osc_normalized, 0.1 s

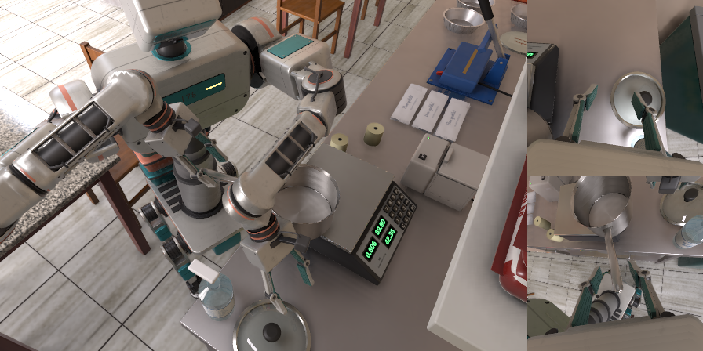R 372 -71 1135, 26 41 -87, 60 -78 -18, 60. L 681 -68 1009, 49 9 -87, 17 -99 0, 76. Camera 879 -290 1777, -51 36 -78, 58 81 0

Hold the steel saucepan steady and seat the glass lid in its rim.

[0.006, 0.019, -0.038, 0.000, 0.000, 0.000, 0.17, 0.010, -0.039, -0.001, 0.000, 0.000, -0.070, -0.05]
